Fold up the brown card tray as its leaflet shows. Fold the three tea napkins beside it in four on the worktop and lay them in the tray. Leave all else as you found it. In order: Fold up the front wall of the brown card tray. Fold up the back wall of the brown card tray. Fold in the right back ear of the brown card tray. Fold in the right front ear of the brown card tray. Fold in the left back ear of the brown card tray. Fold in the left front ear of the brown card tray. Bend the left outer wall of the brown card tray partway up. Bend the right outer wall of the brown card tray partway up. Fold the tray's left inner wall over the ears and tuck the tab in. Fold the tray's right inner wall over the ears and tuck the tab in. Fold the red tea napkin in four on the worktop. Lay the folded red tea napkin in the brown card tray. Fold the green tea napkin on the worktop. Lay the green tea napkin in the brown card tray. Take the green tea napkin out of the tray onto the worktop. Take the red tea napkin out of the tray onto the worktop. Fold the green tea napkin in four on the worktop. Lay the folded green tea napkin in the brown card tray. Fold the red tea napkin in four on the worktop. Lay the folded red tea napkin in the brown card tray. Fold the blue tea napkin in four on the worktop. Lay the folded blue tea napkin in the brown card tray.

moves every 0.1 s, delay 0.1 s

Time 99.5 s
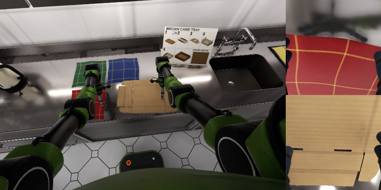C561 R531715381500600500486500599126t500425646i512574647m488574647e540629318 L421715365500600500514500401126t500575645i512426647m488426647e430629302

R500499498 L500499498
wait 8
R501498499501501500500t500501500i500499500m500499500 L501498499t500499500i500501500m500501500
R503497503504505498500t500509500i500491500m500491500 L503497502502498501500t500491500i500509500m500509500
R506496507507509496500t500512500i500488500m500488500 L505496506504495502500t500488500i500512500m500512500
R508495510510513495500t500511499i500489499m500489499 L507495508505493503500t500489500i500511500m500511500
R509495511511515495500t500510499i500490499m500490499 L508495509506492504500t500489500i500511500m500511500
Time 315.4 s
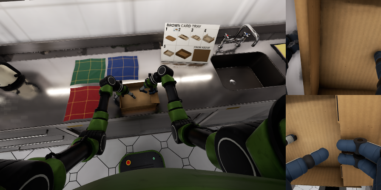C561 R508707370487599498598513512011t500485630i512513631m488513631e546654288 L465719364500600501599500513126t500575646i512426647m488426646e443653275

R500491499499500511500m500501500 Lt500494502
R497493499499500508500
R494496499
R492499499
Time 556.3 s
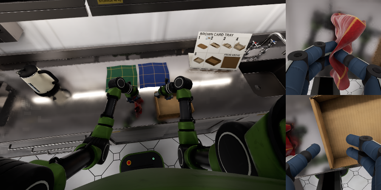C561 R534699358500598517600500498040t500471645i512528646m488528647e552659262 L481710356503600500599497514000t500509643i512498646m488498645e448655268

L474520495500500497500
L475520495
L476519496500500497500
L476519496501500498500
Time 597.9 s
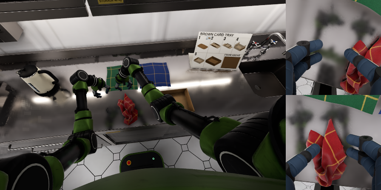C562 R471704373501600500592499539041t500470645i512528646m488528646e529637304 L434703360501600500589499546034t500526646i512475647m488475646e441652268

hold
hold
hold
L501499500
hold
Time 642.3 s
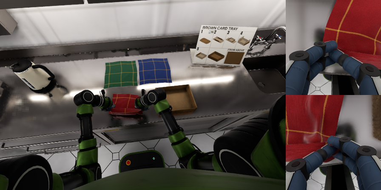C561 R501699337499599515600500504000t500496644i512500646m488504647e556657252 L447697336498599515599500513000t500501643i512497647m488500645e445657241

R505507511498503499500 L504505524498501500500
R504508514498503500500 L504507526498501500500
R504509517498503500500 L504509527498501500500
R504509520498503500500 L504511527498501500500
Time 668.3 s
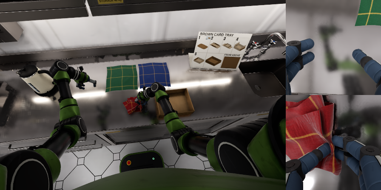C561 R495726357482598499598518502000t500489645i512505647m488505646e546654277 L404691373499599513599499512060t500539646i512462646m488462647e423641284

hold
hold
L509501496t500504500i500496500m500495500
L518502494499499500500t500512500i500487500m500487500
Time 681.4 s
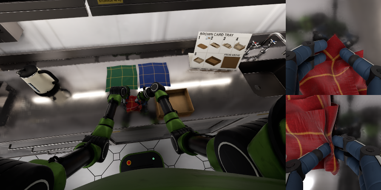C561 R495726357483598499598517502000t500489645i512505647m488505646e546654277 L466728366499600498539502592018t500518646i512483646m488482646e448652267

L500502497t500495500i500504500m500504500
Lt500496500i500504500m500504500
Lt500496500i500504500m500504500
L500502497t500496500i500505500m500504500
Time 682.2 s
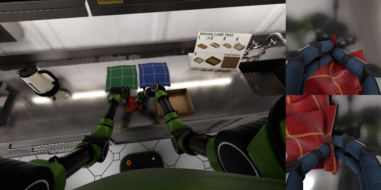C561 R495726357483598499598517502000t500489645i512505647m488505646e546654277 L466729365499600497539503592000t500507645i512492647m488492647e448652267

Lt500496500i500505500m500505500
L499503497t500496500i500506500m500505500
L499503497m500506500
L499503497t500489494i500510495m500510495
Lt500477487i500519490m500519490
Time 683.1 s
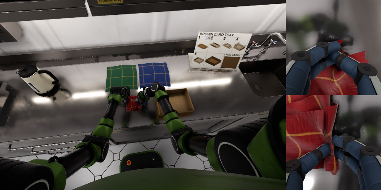C561 R495726357483598499598517502000t500489645i512505647m488505646e546654277 L466729365499600497539503592000t500496642i512503644m488502644e448652267

L500501498i500516490m500518490
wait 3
L500502499
hold
L500503499
hold
L500502498
hold
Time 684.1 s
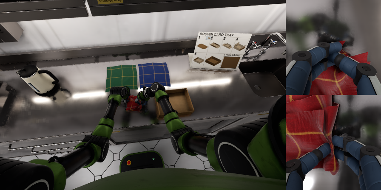C561 R495726357483598499598517502000t500489645i512505647m488505646e546654277 L466729365499600497539503592000t500495641i512504643m488503643e448652268

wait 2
L500498499
L501495499500501500500
L501490499
L502485498501502500500
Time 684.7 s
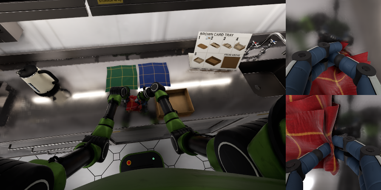C561 R495726357483598499598517502000t500489645i512505647m488505646e546654277 L466729365499600497539503592000t500495641i512504643m488504643e448652267

L502482498501502499500
L502481498501502499500
L502483499501502499500
L501486499
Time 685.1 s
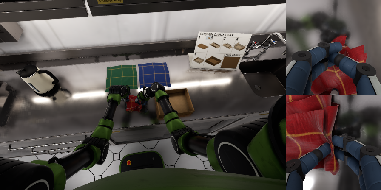C561 R495726357483598499598517502000t500489645i512505647m488505646e546654277 L467724365499600498541502591000t500495641i512504643m488504643e447652265

L501491499t500510504i500492503m500492503
hold
Lt500510503i500492503
hold
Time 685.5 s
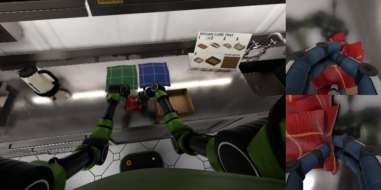C561 R495726357483598499598517502000t500489645i512505647m488505646e546654277 L467721365500600498542502591000t500498642i512502644m488501644e447652265

L500499499t500506502i500495502m500496502
Lt500507503i500494503m500494503
Lt500507503
Lt500508502i500493503
Lm500493503
hold
L499499499t500507502
Lm500493503
Lt500507502i500492503
Lm500492503
Lt500508502i500491504
Li500490504m500491504
L500499498500501500500t500511503i500486505m500487505
L499499497500502501500t500526505i500473507m500473507
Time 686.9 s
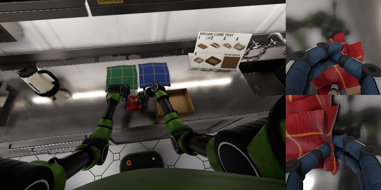C561 R495726357483598499598517502000t500489645i512505647m488505646e546654277 L467721365500600498542502591000t500500640i512503643m488503643e447652265

L497499496499503501500t500540505i500460507m500459506
L496499496499504501500t500542503i500458504m500459503
L495498496498504501500t500526499i500473499m500474499
L495497495498505501500t500511499i500487498m500488498
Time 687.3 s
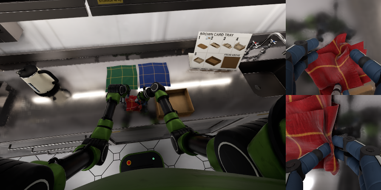C561 R495726357483598499598517502000t500489645i512505647m488505646e546654277 L466721364499600497545503589059t500540645i512464650m488463650e447652264

L494497494498505501500t500503500
L494497494498506501500t500499501i500499499m500500499
L493498493498506501500t500498501i500501499m500501499
L493497493498506501500
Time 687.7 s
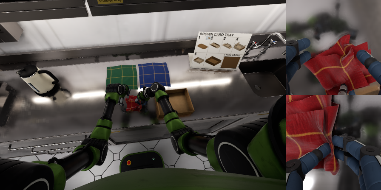C561 R495726357483598499598517502000t500489645i512505647m488505646e546654277 L464720362497600495550505587072t500545644i512456648m488457648e447653264

L493497493498506502500m500501499
L493497493498506502500t500499500
L494497494498506502500i500501500
L494498494498506501500
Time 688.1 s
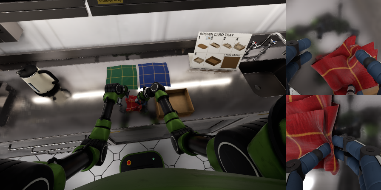C561 R495726357483598499598517502000t500489645i512505647m488505646e546654277 L462719360495600493555508583069t500544645i512458647m488458647e446653264

L494498494498506501500t500499501
L494498494498505501500t500498501m500501500
L495498495498505502500
L496498495t500499500i500501499
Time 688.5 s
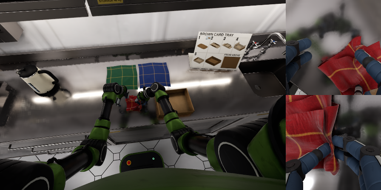C561 R495726357483598499598517502000t500489645i512505647m488505646e546654277 L460719359494599492560511579067t500543646i512458647m488458647e446653264

L497498496499503501500
hold
hold
hold
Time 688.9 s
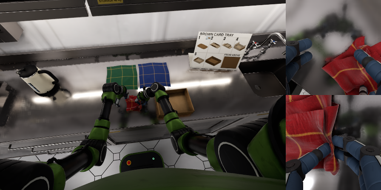C561 R495726357483598499598517502000t500489645i512505647m488505646e546654277 L459719358492599491562512577066t500542646i512459646m488459647e445653263

hold
L503499503500502500500
L505499508500504500500
L508500512500506500500
L509500514500507500500
L510501515500507500500
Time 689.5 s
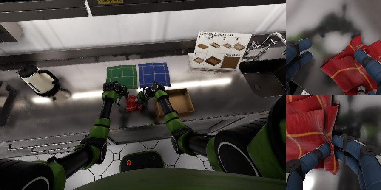C561 R495726357483598499598517502000t500489645i512505647m488505646e546654277 L460719360492599491565512575066t500542646i512459646m488459647e446652266

L510501516500508500500
L510502515500507500500
L509503514500507500500
L507504511501505500500
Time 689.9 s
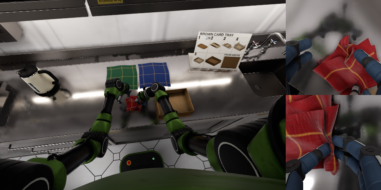C561 R495726357483598499598517502000t500489645i512505647m488505646e546654277 L463719365491599491571513569066t500542646i512459646m488459647e447650272

L505507508501504500500
L504510505
L503513503500502500500
L502515501
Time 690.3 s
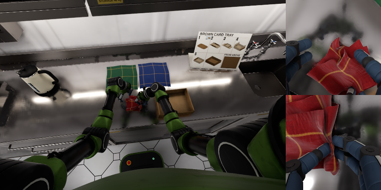C561 R495726357483598499598517502000t500489645i512505647m488505646e546654277 L465721368490599492574512566066t500542646i512459646m488459647e448648276

L502514501
L501510500
hold
L500502499
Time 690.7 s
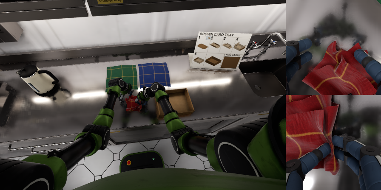C561 R495726357483598499598517502000t500489645i512505647m488505646e546654277 L466726369490599492575513565066t500542646i512459646m488459647e448647279

hold
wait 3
L500500499
L500501499
L500502498
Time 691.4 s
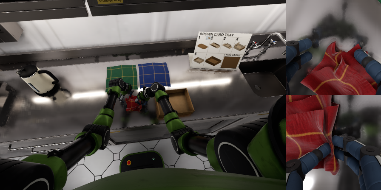C561 R495726357483598499598517502000t500489645i512505647m488505646e546654277 L466727369490599492575513565066t500542646i512459646m488459647e448647279

L500502498
L500502498
L499502499
L499503498
hold
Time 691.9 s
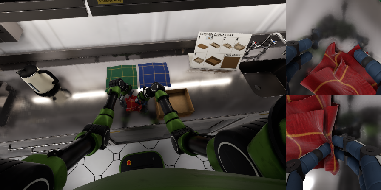C561 R495726357483598499598517502000t500489645i512505647m488505646e546654277 L466727369490599492575512565066t500542645i512459646m488459647e448647279

hold
Lt500501500
R502500499500500501500
R504500499500500502500
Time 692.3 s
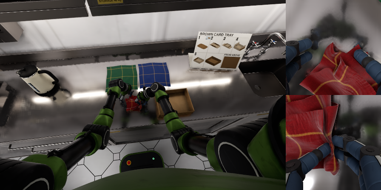C561 R495726357483598499598517502000t500489645i512505647m488505646e546654277 L466727369491599492575512565066t500542645i512459646m488459647e448647279

R506501499500500503500 L500501498
R508502500500500503500 Lt500501501
R509502500500500503500
R510502500500500504500
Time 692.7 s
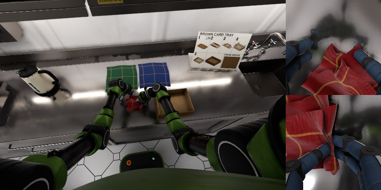C561 R497727357480598499598520502000t500489645i512505647m488505646e547654277 L466727369491599492575512565066t500542645i512459646m488459647e448647279

R509502499
R508502499500500503500
hold
Lt500502500
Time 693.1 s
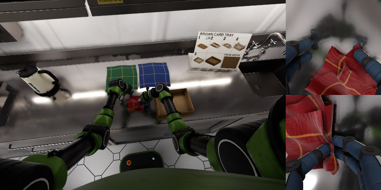C561 R499727357476597499597524502000t500489645i512505647m488505646e548654277 L466727369491599492575512565066t500542646i512459646m488459647e448647279

hold
L499501499
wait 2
Rt500526485i500480489m500480489
R501500499501500499500t500511493i500495495m500495495
R501500499501500498500t500492499i500512499m500512499
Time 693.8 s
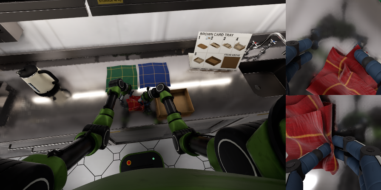C561 R500727357476597499597524502000t500489645i512505647m488505646e548654277 L466727369491599492575512565066t500542646i512459646m488459647e448647279

R501500499501500497500t500485501i500517500m500518500
R501499499500500497500t500483503i500518501m500519502
R500499499500500497500t500490502i500510501m500511501
R501499499500500497500t500497500m500504500
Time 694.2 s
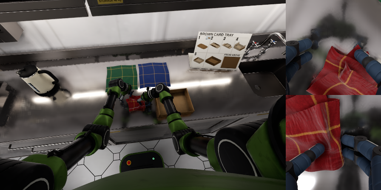C561 R500728357479598500598521502030t500475646i512523647m488523646e548654276 L466727369491599492575512565066t500542646i512459646m488459647e448647279

R501499499500500497500 Lt500501500
R501499499500500497500t500501500m500499500
R501500499500500497500
R501500499500500497500
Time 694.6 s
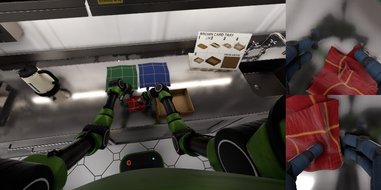C561 R501728357482598500598518502033t500475645i512524647m488524646e547654276 L466727369491599492575512565066t500542645i512459646m488459647e448647279

hold
hold
R500499499501500499500
hold
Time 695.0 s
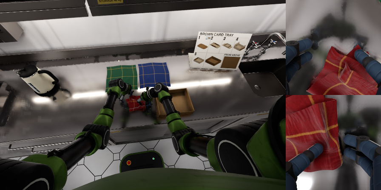C561 R501728357484599500599516502032t500475646i512524647m488524646e547654276 L466727369491599492575512565066t500542645i512459646m488459647e448647279

hold
hold
R500496499t500496500i500504500m500504500 L500497498500501500500t500505500i500496500m500496500
R500492499499500500500t500488500i500512500m500513500 L500492498t500515500i500487500m500488500
R500487499t500488500i500512500 L500487498t500522499i500484500m500484500
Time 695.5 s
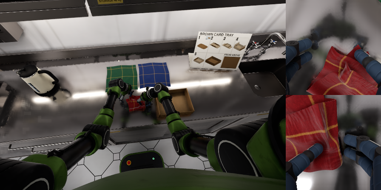C561 R501727357484599501599516502034t500474646i512525647m488524646e547654276 L466727369491599492575512565068t500543645i512458646m488458647e448647279

R500484499499500499500 L499483499501502499500t500514500
R500482499 L499480499501503499500t500504500
R499480499500500498500 L498478499501505499500t500498500i500497500
R497478500500500497500 L494476499502507499500
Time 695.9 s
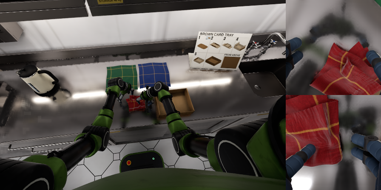C561 R501723357485599500599515502056t500463646i512536647m488536646e547654275 L465723369491599493576511564101t500562645i512443646m488443647e448648277

R495477501500500496500 L488476499502510500500
R491477502500500494500 L481476498503513500500
R488478503500500493500 L475477498504516501500
R486479503500500493500 L471479498504517501500
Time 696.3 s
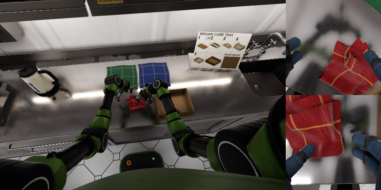C561 R501719360489599500599511501057t500462646i512537647m488536646e547657276 L463718372491600496583510556100t500559645i512442647m488443647e446651278

R485482503500500493500 L469481499505517501500
R485484504500500493500 L470484499504517500500
R486486504500500494500 L473487498504515500500
R490490502 L481491498503511500500
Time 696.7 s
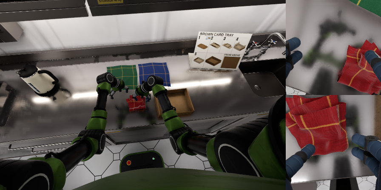C561 R496711359496600500600504502057t500462646i512537647m488536646e544653278 L454710369490599503591508541100t500559645i512442647m488443647e443649273

hold
hold
hold
hold
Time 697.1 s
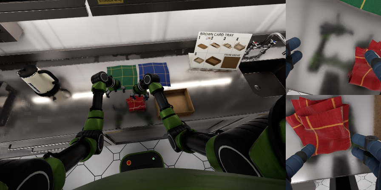C561 R493709359500600499600500502057t500462646i512537647m488536646e543653279 L449708369491599506594507532100t500559645i512442647m488443647e442650273

R498503500500499499500
R495506501501498499500
R493510501501496499500
R492512501501496500500
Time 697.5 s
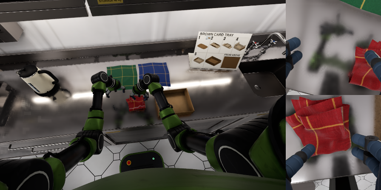C561 R493709360500600500600500503057t500462646i512537647m488536646e542653280 L449708369491599506594507532100t500559645i512442647m488443647e442650273

R491514501500495500500
R491517502500495500500
R492519501
R494520500501497500500
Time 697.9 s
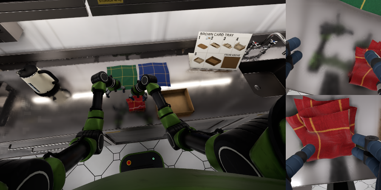C561 R490714360501600500600499508057t500462646i512537647m488536646e541652282 L449708369491599506594507532100t500559645i512442647m488443647e442650273

R496520499
R498520499
R499519499
R500518499500500500500
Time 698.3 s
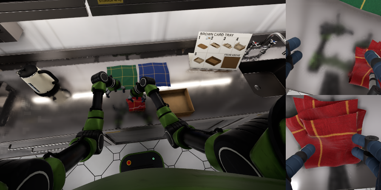C561 R488719361501600500599499510057t500462646i512537647m488536646e540651283 L449708369491599506594507532100t500559645i512442647m488443647e442650273

R500515499
R500513499
R500509499
hold
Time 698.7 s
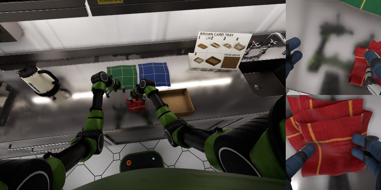C561 R488725361501600500599499510057t500462646i512537647m488536646e539651285 L449708369491599506594507532100t500559645i512442647m488443647e442650273

hold
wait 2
R501500499
R501501499
R501502499
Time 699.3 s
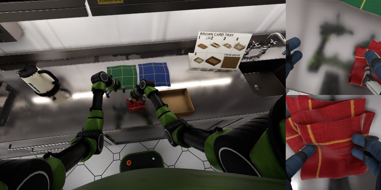C561 R488727361501600501599499510057t500462646i512537647m488536646e539651285 L449708369491599506594507532100t500559645i512442647m488443647e442650273

R500503499
R500503499
R500503499
hold
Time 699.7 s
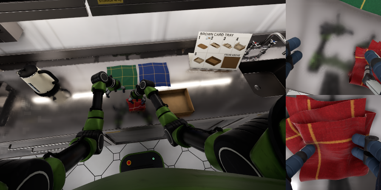C561 R488728361501600500599499510057t500462646i512537647m488536646e539650285 L449708369491599506594507532100t500559645i512442647m488443647e442650273

hold
hold
Rt500499500
Rm500501501
hold
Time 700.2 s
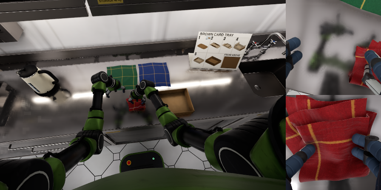C561 R488728361501600501599499510057t500462646i512537647m488536646e539650285 L449708369491599506594507532100t500559645i512442647m488443647e442650273

hold
hold
Rt500499500
R500501499m500501500
hold
R500502499
Rm500500499
R501501499
hold
hold
Rt500499500
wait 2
Rt500504501i500495500m500496501
R500501499
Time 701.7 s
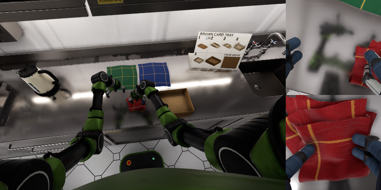C561 R488728361501600501599499510058t500462645i512537647m488537646e539650286 L449708369491599506594507532100t500559645i512442647m488443647e442650273

Rt500505500i500495500m500495500
Rt500505500i500495500m500495500
Rt500505500i500495500m500495500
R501502498t500505500i500495500m500495500
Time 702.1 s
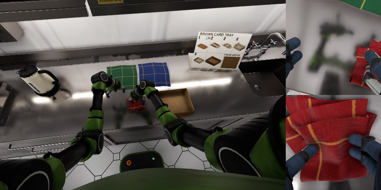C561 R488728361501600501599499510048t500467646i512531647m488532647e539650286 L449708369491599506594507532100t500559645i512442647m488443647e442650273

Rt500505500i500495500m500495500
Rt500505500i500495500m500495500
Rt500505500i500495500m500495500
Rt500505500i500495500m500495500
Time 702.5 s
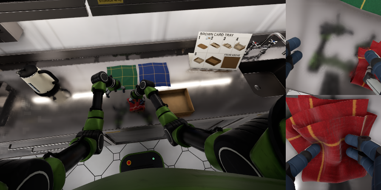C561 R488728361501600501599499510038t500471646i512525647m488527647e539650286 L449708369491599506594507532100t500559645i512442647m488443647e442650273

Rt500505500i500495500m500495500
R501501499t500505500i500495500m500495500
Rt500505500i500494500m500495500
R501502499t500505500i500494500m500495500
